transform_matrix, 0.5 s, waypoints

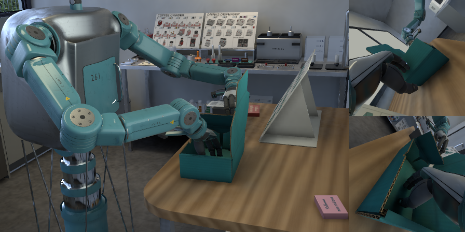R 515 -42 19, 25 -1 -97, 13 99 2, 38, tips 15 20 125, 21 72 125, 4 74 125. L 530 173 86, 26 -51 -82, -5 84 -54, 50, tips 15 -14 125, 21 -78 125, 4 -79 125. Base. Camera 830 -1115 539, -35 88 -31, 93 36 -5
right matrix: -0.960 0.125 0.250 0.515 0.126 0.992 -0.011 -0.042 -0.249 0.021 -0.968 0.019; gripper: 0.038; thumb: 0.015 0.020 0.125; index: 0.021 0.072 0.125; middle: 0.004 0.074 0.125
left matrix: -0.964 -0.052 0.261 0.530 -0.184 0.839 -0.513 0.173 -0.192 -0.542 -0.818 0.086; gripper: 0.050; thumb: 0.015 -0.014 0.125; index: 0.021 -0.078 0.125; middle: 0.004 -0.079 0.125
base: 0.000 0.000 0.000

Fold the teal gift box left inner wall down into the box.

right matrix: -0.962 0.127 0.243 0.515 0.123 0.992 -0.032 -0.044 -0.245 -0.001 -0.969 0.005; gripper: 0.046; thumb: 0.016 0.020 0.125; index: 0.023 0.085 0.126
left matrix: -0.937 -0.045 0.346 0.538 -0.271 0.718 -0.641 0.120 -0.220 -0.695 -0.684 0.080; gripper: 0.051; thumb: 0.015 -0.014 0.124; index: 0.021 -0.080 0.126; middle: 0.004 -0.079 0.126
